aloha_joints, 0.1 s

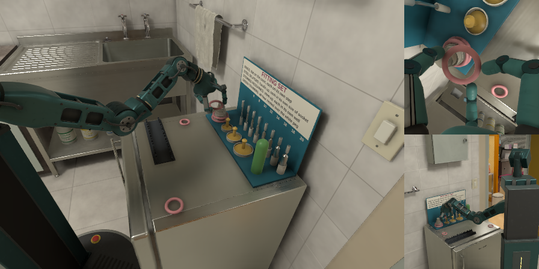R joints -61 48 72 -24 -65 -153, 444 548 105, 25 23 -94, -78 -53 -34, 56, tips 0 -55 156, 22 13 135, -24 14 137. Torso joints 613. Base. Camera 600 -256 588, -19 77 -61, 97 25 2
[-1.071, 0.841, 1.258, -0.415, -1.131, -2.674, 0.38, 0.000, -0.055, 0.156, 0.022, 0.013, 0.135, -0.024, 0.014, 0.137, 0.613, 0.000, 0.000, 0.000]

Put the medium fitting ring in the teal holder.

[-1.074, 0.960, 0.999, -0.423, -0.973, -2.629, 0.27, 0.000, -0.051, 0.156, 0.020, 0.012, 0.134, -0.022, 0.013, 0.136, 0.613, 0.000, 0.000, 0.000]
